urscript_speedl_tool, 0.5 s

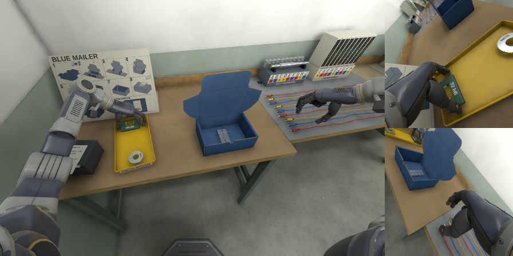R 435 401 425, -10 99 9, -72 -14 68, 57, tips 15 11 124, 24 83 125, 7 83 125, -10 40 66, -22 39 60. L -284 535 496, 0 100 0, -96 0 -28, 96, tips 15 10 124, 24 -100 126, 7 -102 125, -10 -40 66, -21 -39 60. Base. Head 0 48. Camera 1405, 0 75 67, 100 0 0

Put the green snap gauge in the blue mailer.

speedl(in_tool([0.000, 0.000, 0.000, 0.00, 0.00, 0.00]), a=5) # right
rq_move(104) # right
set_thumb([0.000, 0.000, 0.000]) # right
set_index([0.000, 0.000, 0.000]) # right
set_middle([0.000, 0.000, 0.000]) # right
set_ring([0.000, 0.000, 0.000]) # right
set_little([0.000, 0.000, 0.000]) # right
speedl(in_tool([0.000, 0.000, 0.001, 0.00, 0.00, 0.00]), a=5) # left
rq_move(12) # left
set_thumb([0.000, 0.006, -0.002]) # left
set_index([0.000, 0.006, -0.002]) # left
set_middle([0.000, 0.010, 0.000]) # left
set_ring([0.000, 0.000, 0.000]) # left
set_little([0.000, 0.000, 0.000]) # left
set_base([0.000, 0.000, 0.000])
set_head([0.00, 0.00])
